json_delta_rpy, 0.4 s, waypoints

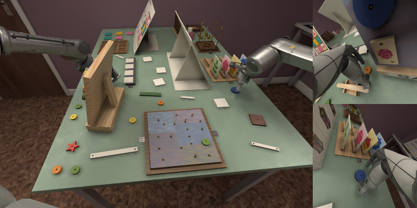R 800 -260 33, 0 0 -100, 97 -26 0, 33, tips 14 17 124, 16 85 126, 7 47 80, -11 44 71. L 690 400 23, -1 0 -100, -71 70 1, 23, tips 15 -23 122, 17 -78 124, 6 -47 80, -11 -44 71. Base. Head 12 46. Camera 135 18 515, 68 15 -72, 21 -98 0

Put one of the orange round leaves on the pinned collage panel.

{"right": {"position": {"x": 0.3, "y": 0.2, "z": -0.3}, "thumb": {"thumb_x": 0.1, "thumb_y": -0.1, "thumb_z": 0.0}, "middle": {"middle_x": 0.0, "middle_y": 0.3, "middle_z": -0.6}, "ring": {"ring_x": 0.0, "ring_y": 0.1, "ring_z": 0.0}}, "left": {"position": {"x": -0.1, "y": -0.3, "z": -22.5}, "rotation": {"roll": 0.0, "pitch": -0.1, "yaw": 0.0}, "thumb": {"thumb_x": -0.2, "thumb_y": 0.1, "thumb_z": 0.2}, "index": {"index_x": -0.3, "index_y": 0.2, "index_z": 0.0}, "middle": {"middle_x": 0.0, "middle_y": 0.1, "middle_z": 0.3}, "ring": {"ring_x": 0.0, "ring_y": 0.0, "ring_z": -0.1}}}
